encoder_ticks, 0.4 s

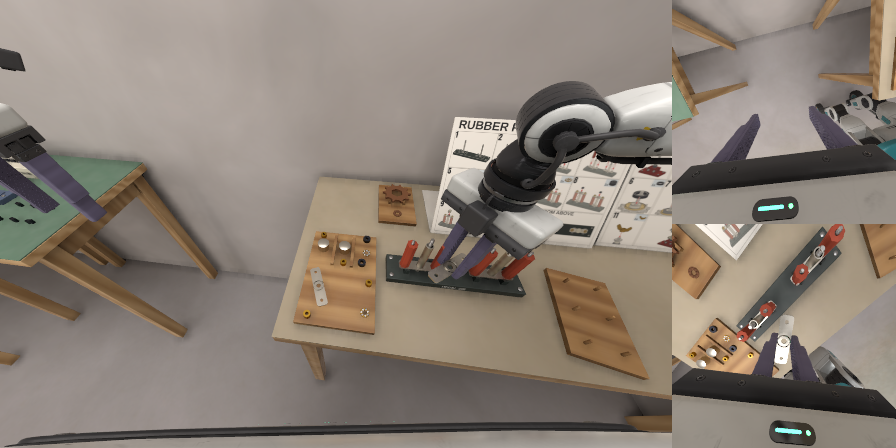R joints 125 53 -121 125 -74 76 -54, 365 -220 141, 0 1 -100, -88 -47 -1, 24. L joints -34 114 41 91 110 -94 4, 434 453 229, 0 0 -100, -22 -98 0, 92. Torso joints 381. Base. Head -1 48. Camera 149 -1 498, 67 -1 -75, -2 -100 0
3472,2651,667,3469,1206,2917,1439,24,1656,3344,2519,3080,3296,982,2090,92,381,0,0,2048,2037,2597

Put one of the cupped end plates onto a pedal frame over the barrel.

3518,2816,654,3370,1192,3047,1494,0,1655,3344,2518,3081,3294,984,2090,92,382,0,0,2048,2038,2597
